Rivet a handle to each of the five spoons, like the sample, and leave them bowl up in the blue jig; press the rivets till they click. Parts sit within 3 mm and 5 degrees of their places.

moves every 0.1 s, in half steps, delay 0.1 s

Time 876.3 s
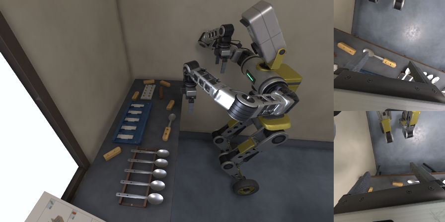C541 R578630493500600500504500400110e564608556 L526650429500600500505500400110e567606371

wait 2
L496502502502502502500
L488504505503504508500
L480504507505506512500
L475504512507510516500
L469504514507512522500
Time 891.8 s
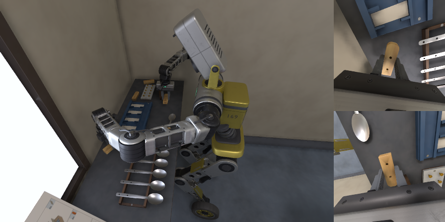C541 R491682487500600500400500505029e533625546 L423684391500600500584500445028e469615337

R420498497500428502500 L514490529500428500500
R420500497500428502500 L514496529500428498500
R420500497500428502500e452496469 L514496529502428500500
R422500497500426500500e452492465 L514498529502428500500
R422500497500426500500 L514500529500428500500
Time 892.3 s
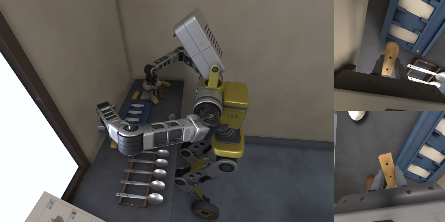C541 R470681487500600500418500443029e520624539 L427682398500600500600500508028e468611341

R422502497500428502500 L514502529500426500500
R422502497500430502500 L514498531500428500500
R428510499500434502500 L514502529500428500500e495484522
R436516498500440502500 L514504529500428500500
R458520499500460502500 L514504529500428500500
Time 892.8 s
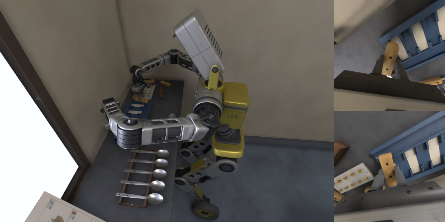C541 R449682486501600499469500405029e508625528 L431682406500600500574500568028e467609347

R480520499500482500500 L514506529500428500500
R494514500500494500500 L512510527500432500500
L512514523500442500500
L507518514500462500500
L504516506500482500500
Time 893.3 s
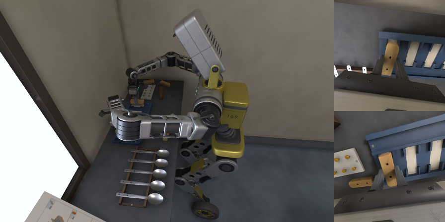C541 R443686486500600499488499401029e504627524 L434684414500600500521500598028e466608352

L500510502
hold
L500500500500500500500
hold
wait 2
R500506500 L498506500
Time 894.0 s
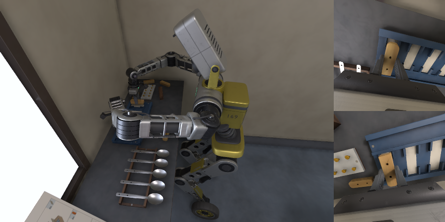C541 R443686486500600500488500401029e504627524 L434687414500600500513500599028e465609353

R498514502 L498512500500498500500
R498518502 L498518500
R498518500 L498518502
R496516498 L496516502
R494514500 L494512500
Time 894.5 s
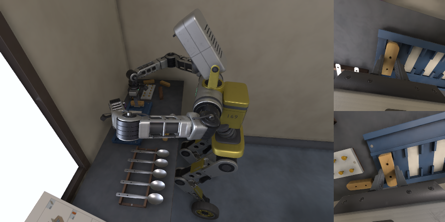C541 R443690486500600500488500401029e504628524 L434690415500600500512500599028e464610354

R496512500 L496512500
R498510500500500502515 L500510500500500500515
L500506500
hold
hold
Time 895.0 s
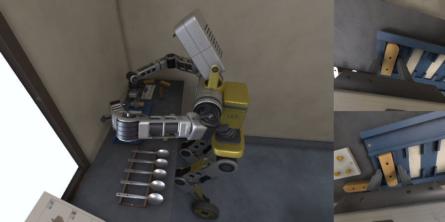C541 R442693486500600500488500401044e504630523 L433692415500600500512500599043e464612355

R500498502 L500498500
R500488502 L502486500
R500474502500504500500 L504472496
R499466510500516500500 L519462485500500500497
R495466520500530500500 L536460472
R492472535500548500500 L555470456e526470442
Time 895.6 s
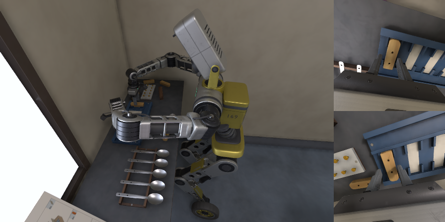C541 R442687488500600500480500402044e504628524 L436686413500600500512500599040e465609352

R491478545500564500500 L567482446500500500494e532474432
R489486549500570500500 L576492441e535484428
R487492549500572500503 L580498437500500498496e539494425
R489498547500572498500 L578504437
R489498547500570500500 L574508441
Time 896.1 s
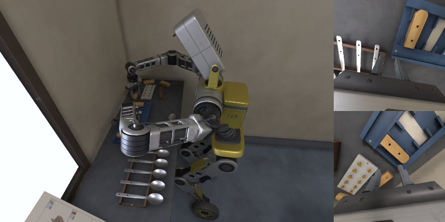C541 R439683500500600500428500430047e506625526 L455683397500600500512500599030e474604334

R489500549500570500500 L567516448e538530435
R487504549502570500500 L555524456500502500500e533538446
R487510549502570500500 L534530474e516532473
R489514547500568500500 L515528489498500498497e501522490
R491522543500562500500 L504518498
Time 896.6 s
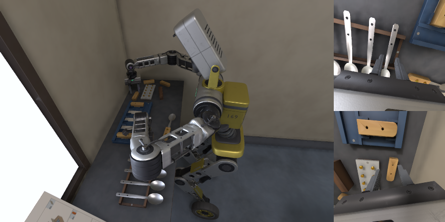C541 R436684512500600500401500488047e507626527 L469688387500600500513500599030e483611319

R492528533500550500500 L500506498500500500500
R495528520500530500500
R499524510
R500516502502502502500
hold
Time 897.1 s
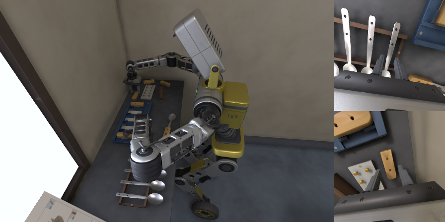C541 R435690519500600500402500519047e506629526 L469690386500600500512500599027e483612319

R500500500500500500500
hold
hold
R498506498
R498512498
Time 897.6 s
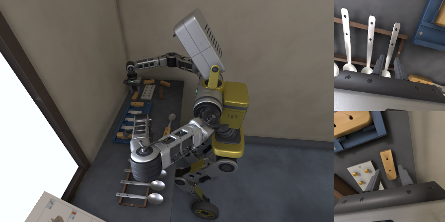C541 R435691519500600500402500519047e506629526 L469690386500600500512500599027e482612319

R500522498
R500528498500502500500
R500526498
R500518500
R500508500
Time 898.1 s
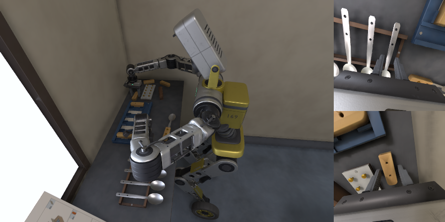C541 R435697518500600500402500520047e506632526 L469690386500600500512500599027e482612319

R500502500500500500460
R500500500500500500460
R500500500500500500462
hold
R500498500
R500484500
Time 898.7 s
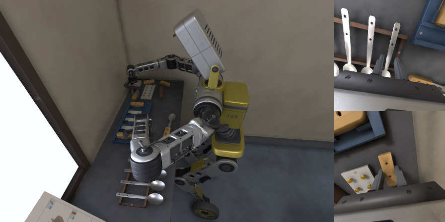C541 R435697518500600500402500520029e506632525 L469690386500600500512500599027e482612319

R500466500
R502450496500496500500
R501446488500488500500
R504450468500468500500
R506460443500448500500
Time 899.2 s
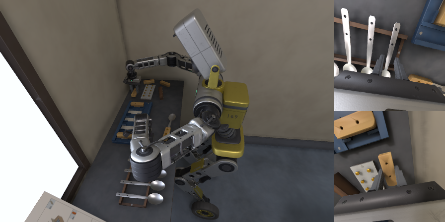C541 R435687516500600500401500514029e506628526 L469690386500600500512500599027e482612319

R508474429500434500500
R509486423500428500500
R511494421500424498500
R511498419500424498500
R509500421500426500500
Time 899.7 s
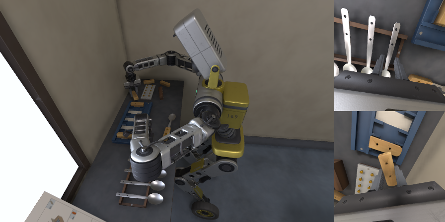C541 R437682497500600500412500452029e505625524 L469690386500600500512500599027e482612319

R509500421498426500500
R509502421498426500500
R509504421500426500500
R509510425500430500500e480496467
R508516435500438500500
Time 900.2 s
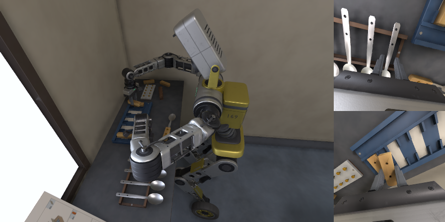C541 R440682476500600500463500407029e500626518 L469690386500600500512500599027e482612319

R505518458500460500500
R503520480500480500500
R502514494
hold
hold
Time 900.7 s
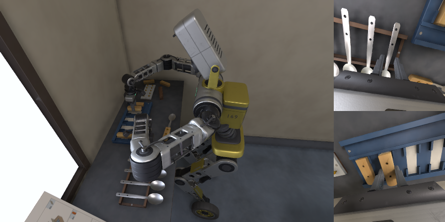C541 R441687468500600500488500401029e497627513 L469690386500600500512500599027e483612319

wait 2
R500506500
R498514500 L500502500
R498518500 L498508500
R496518500 L498516500
R496516500 L498520500
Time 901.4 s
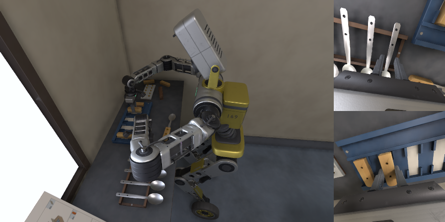C541 R440689468500600500488500401029e497628513 L469691386500600500512500599027e482613319

R494514500 L500518500
R496510500 L500510500
R498510500
hold
L500500500
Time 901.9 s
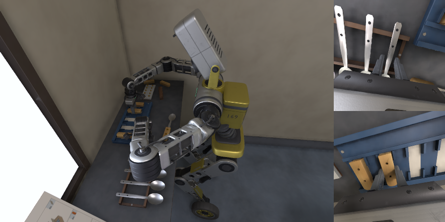C541 R440693468500600500488500401029e496630512 L469694386500600500512500599027e481614320

R498500500500500500515 L500500500500500500472
hold
R500500500
hold
R502498500 L500498500
R502486502 L500486500
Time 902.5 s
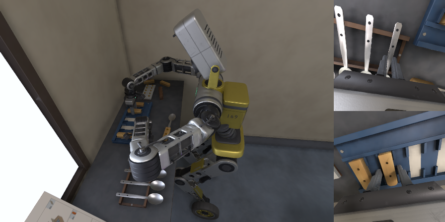C541 R440693468500600500488500401044e496630512 L468694386500600500512500599013e481614320

R502470506 L500470506
R511460521500504500500 L504462528
R525460543500508500500 L505462554500500498500
R536470566500512500500 L507470578e453470575
R543482579498512500500 L508482594500500498500e448470591
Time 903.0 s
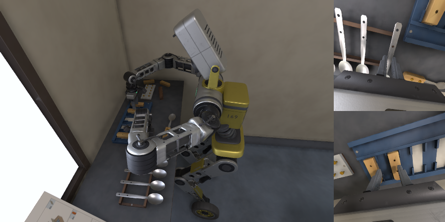C541 R443684475500600500484500401044e499626517 L469686394500600500512500599013e479610324

R548492587498514500500 L511492604500500498500e448478601
R552498591500516498500 L511498606e455490607
R554500593502516498500 L511500608500500498500e463496609
R552500595500516498500 L509500610e471502610
R552500595500516500500 L509500610502500498500e481504607
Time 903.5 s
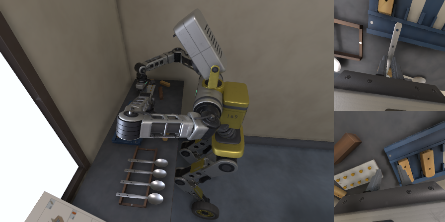C541 R457683498500600500470500404044e516625535 L472684422502600499512501599013e466606351

R552500593500516500500 L511500608502500498500e491504607
R554500593500516498500 L511500608502500498500
R552500593500514498503 L509498608
R552500593502514500500 L509500608500500498500
R552500593502516500500 L509500608500500498500
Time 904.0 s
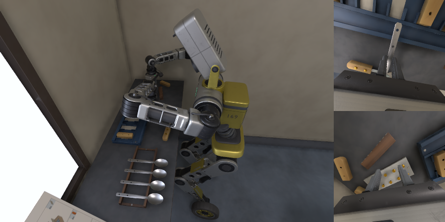C541 R471683523500600499457499410047e537625547 L475684451504600499512500599013e464608380

R552500593500516500500 L511502606
R552502593500516500500 L508506600502500498500
R550504589500516498500 L508514590
R547508585500514498500 L505522574
R543518573500512500500 L503530548
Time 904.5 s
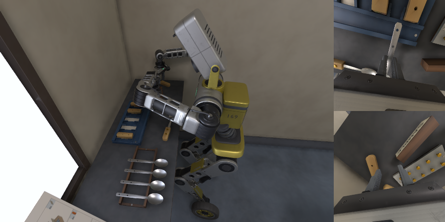C541 R485683548500600500444500417047e555626552 L478686477506600499512500599013e471615405

R534528562502510500500 L499530522
R520532537502506500500 L496518504
R509532515
R502520504500502500500
L500500500
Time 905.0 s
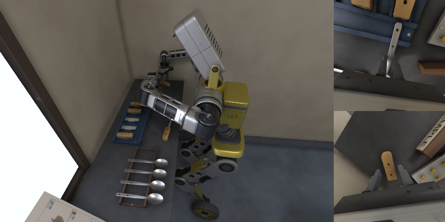C541 R491691559500600500439500420047e563628552 L478691482506600500512500599013e475619412

hold
R500500500
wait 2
L494500500
L488500501
R500506500 L486500501
R498512500 L484500501500498500500
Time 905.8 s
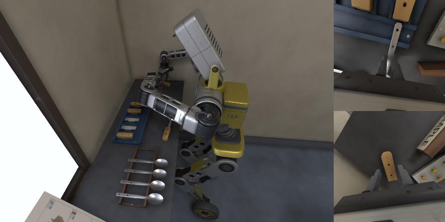C541 R491691559500600500439500421047e562628552 L477691482506600499512500599013e475620412

R498522500 L478500503
R498528500 L470502504500500502500
R500524500 L466502504
R500516500 L464502504500500502500
R500508500 L464500504500500502500
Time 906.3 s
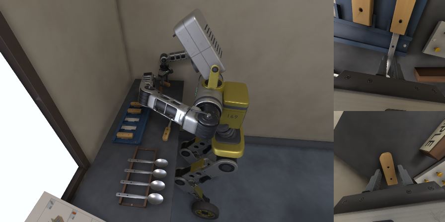C541 R491696559500600500439500421047e561629552 L470692483505600500512500599013e475621413

R500504500500500500460 L462500504
R500500500500500500460 L464502504500500502500
R500500500500500500460 L470502504500500504500
R500500500500500500490 L476504504500500506500
R500500500500500500490 L478504503500500506500
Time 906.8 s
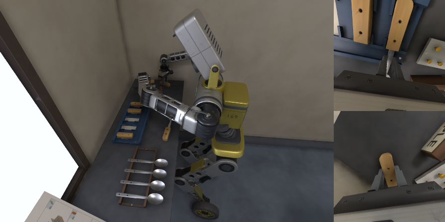C541 R491697559500600500439500421029e561629552 L461692484503600500512500599013e477624415

R500500500500500500490 L482502501
L488500501500500502515
L494500500
hold
hold
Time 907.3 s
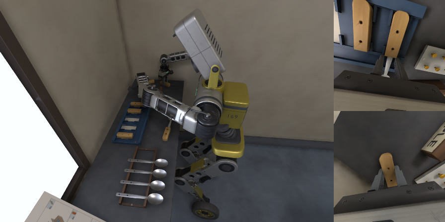C541 R491697559500600500439500421029e561629552 L457693484500600500512500599028e478625417

R500496500 L500498500
R500484500 L500484500
R500468500 L500468494
R498452496500504500500 L502460470
R493444486500510500500 L504462442
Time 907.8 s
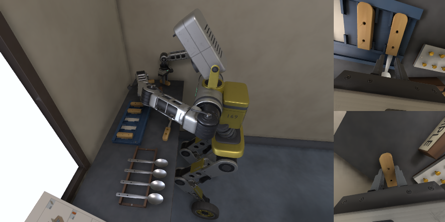C541 R491693559500600500439500421029e562628552 L457688483500600500512500599028e477622416

R484448465500524500500 L507470415
R472458442500538500500 L510482401
R463474424500550500500 L511494391
R458486412500560500500 L511500387
R456496407500564500500 L511500385
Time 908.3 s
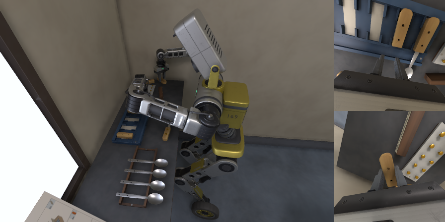C541 R484682545500600500417500444029e557627552 L459683459499600500512500599028e466612392

R454500405500566500500e435484490 L511500385e491476392
R454500405498568500500 L511502385e499480392
R454498405498568500500 L511502385e507486391
R456500403500568500500 L511502385e515492389
R454500403500568500500 L511500385e523496388
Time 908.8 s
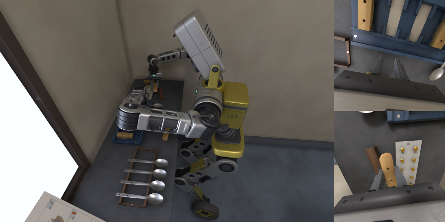C541 R472682520500600500400500502029e540625548 L462683429500600500512500599028e464606363

R454500403500568502500 L511500385e531500388
R454500405500568502500 L511502385e541504389
R454500405500566500500 L511502387e551510391
R454500405498566500500 L511500387e561518392
R456500403500568502500 L509502389e570524395
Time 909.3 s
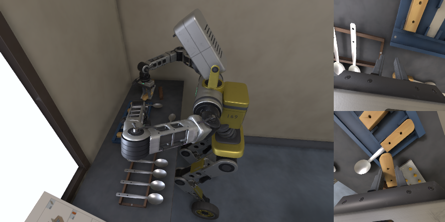C541 R459682494501600500420500559029e519624538 L464683399500600500512500599028e474607333

R456500405500568502500 L509506393e576532403
R454500405500568500500 L510514405e573534421
R454500405500566500500 L509524419500502500500e566544440
R456500405500566502500 L505530448e544540463
R458502408500564502500 L500530474e519524483
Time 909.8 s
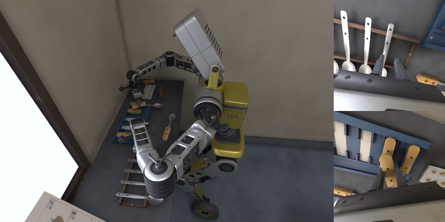C541 R447682468501600500469500595029e501624519 L467687374500600501512499599028e493616309

R461508418500558502500 L500518494498500500500e502510496
R465516430500548500500 L500506498
R477522455500532500500
R489520479498516502500
R498512494498506502500 L500500502
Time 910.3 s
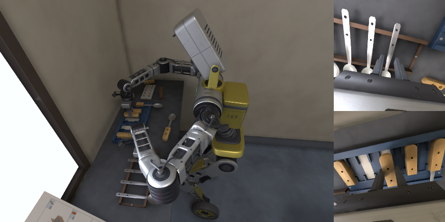C541 R439686451501600501511499599029e491626500 L467690372500600500512500599028e495619307

R500504498
hold
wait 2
R500506500 L500508500
R500514500 L500516500
R498520500 L500518500
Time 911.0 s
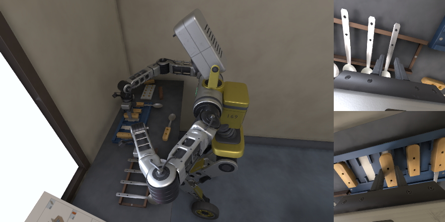C541 R438687450500600500512500599029e491627499 L467690372500600500512500599028e495620307

R498518500 L500516500
R496514500 L500512498
R494512500 L500504498500500500472
R496512500 L500500500
R498510502500500500515
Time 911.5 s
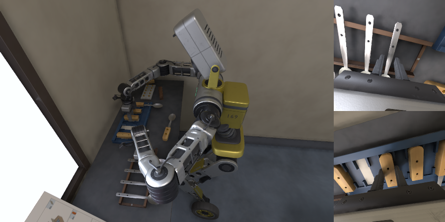C541 R438691450500600500512500599029e491629498 L467694372500600500513500599016e494620308

R498506502
hold
hold
R502498500
R502484502
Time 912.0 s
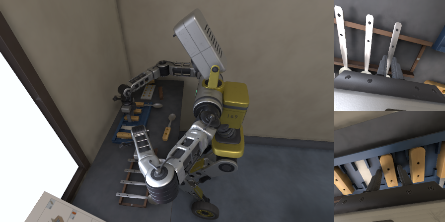C541 R438693450500600500512500599044e491630498 L467694372500600500513500599013e494620308

R500470506
R504460526500498500500
R509460552500494500500 L500498500
R511470577500494500500 L500486502
R514482591500492500500 L500470506
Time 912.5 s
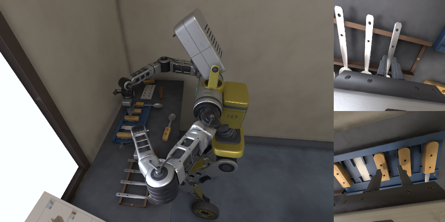C541 R439684458500600500510500600044e493626504 L467694372500600500512500599013e494620308

R516492601500492500500 L502462526
R517498607500492500500 L505462550500500498500
R517502609500492500500 L507470574e439460556
R517500609500492500500 L508482590500500498500
R517500607502492498500 L508492598
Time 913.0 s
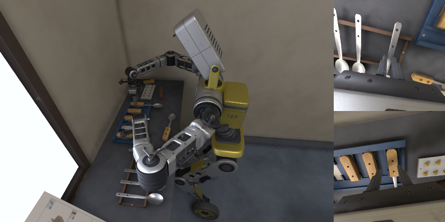C541 R443683486499600500502500600044e503625523 L468685384500600500512500599013e487615314

R517500607502492498500 L509498604500500496500
R517500607500492500500 L511500606
R517500609500492500503 L511500606502500498500
R517500609500492500500 L511500606e458488603
R517500609500492500500 L511500606502500498500
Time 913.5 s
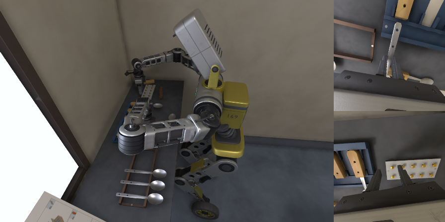C541 R448683515500600500495500600047e516625535 L470684412503600499512500599013e469610340

R517500609500492500500 L509498606500500498500
R517500607502492500500 L509500604
R517500607502492500500 L509500604502500498500
R517500607500492500500 L509500604502500498500
R517504605500492500500 L508502602
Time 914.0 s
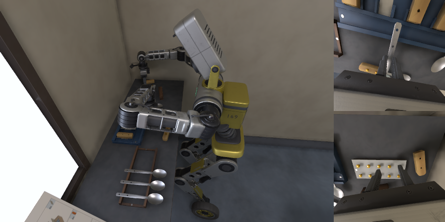C541 R453683544500600500487500599047e524626541 L473684440505600499512500599013e463610369

R516510599500492500500 L510506598500500498500
R514518587502492500500 L507514586
R511528571502494500500 L507524572
R505532544 L503528544
R501532518 L499528518
